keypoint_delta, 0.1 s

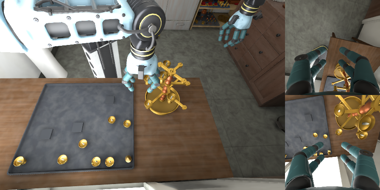R 13 359 263, 1 100 -1, 100 -1 -7, 43, tips 19 -30 131, 19 30 131, -19 30 131, -19 -30 131. L 434 387 563, 0 100 0, 25 0 -97, 32, tips 19 24 131, 19 -24 131, -19 -24 131, -19 24 131. Base. Camera 686, 4 85 52, 100 -5 0

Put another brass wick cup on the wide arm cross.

R443551467494500510500501487i500501500m500500500r500500500 L500500500501500496499500504i500499500m500500500r500501500 B500500500
